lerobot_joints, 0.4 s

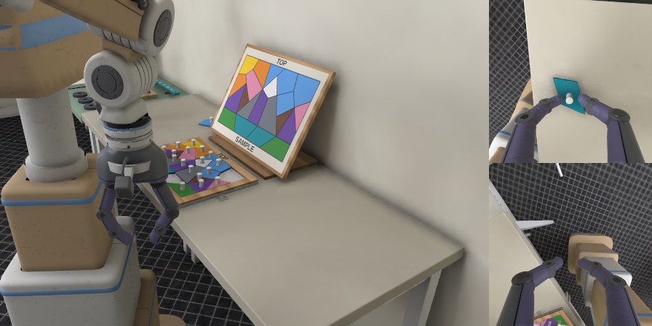R joints 97 60 -123 135 -67 -17 -19, 237 -341 156, 0 0 -100, -100 0 0, 23, tips 0 -20 146, 0 20 146. L joints 46 96 -136 113 0 -19 -60, 10 510 29, 1 0 -100, 83 56 1, 24, tips 0 20 146, 0 -20 147. Torso joints 642. Base. Camera 343 -848 528, 7 89 -45, 100 -7 2
{"right_j1.pos": 96.9, "right_j2.pos": 60.0, "right_j3.pos": -123.2, "right_j4.pos": 135.1, "right_j5.pos": -67.3, "right_j6.pos": -16.7, "right_j7.pos": -19.5, "right_grip.pos": 18, "right_thumb_x.pos": 0.0, "right_thumb_y.pos": -20.1, "right_thumb_z.pos": 146.4, "right_index_x.pos": 0.0, "right_index_y.pos": 19.7, "right_index_z.pos": 146.3, "left_j1.pos": 45.9, "left_j2.pos": 95.7, "left_j3.pos": -135.5, "left_j4.pos": 113.4, "left_j5.pos": 0.2, "left_j6.pos": -19.4, "left_j7.pos": -59.8, "left_grip.pos": 19, "left_thumb_x.pos": 0.0, "left_thumb_y.pos": 20.5, "left_thumb_z.pos": 146.2, "left_index_x.pos": 0.0, "left_index_y.pos": -19.8, "left_index_z.pos": 146.7, "t1.pos": 642.0, "forward.pos": 0.0, "left.pos": 0.0, "turn_left.pos": 0.0}

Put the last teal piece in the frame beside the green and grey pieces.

{"right_j1.pos": 96.9, "right_j2.pos": 60.0, "right_j3.pos": -123.2, "right_j4.pos": 135.2, "right_j5.pos": -67.3, "right_j6.pos": -16.7, "right_j7.pos": -19.4, "right_grip.pos": 18, "right_thumb_x.pos": 0.0, "right_thumb_y.pos": -20.3, "right_thumb_z.pos": 146.4, "right_index_x.pos": 0.0, "right_index_y.pos": 19.8, "right_index_z.pos": 146.3, "left_j1.pos": 45.4, "left_j2.pos": 94.3, "left_j3.pos": -136.2, "left_j4.pos": 112.6, "left_j5.pos": 1.5, "left_j6.pos": -19.6, "left_j7.pos": -59.3, "left_grip.pos": 19, "left_thumb_x.pos": 0.0, "left_thumb_y.pos": 20.5, "left_thumb_z.pos": 146.2, "left_index_x.pos": 0.0, "left_index_y.pos": -20.5, "left_index_z.pos": 146.2, "t1.pos": 642.1, "forward.pos": 0.0, "left.pos": 0.0, "turn_left.pos": 0.0}
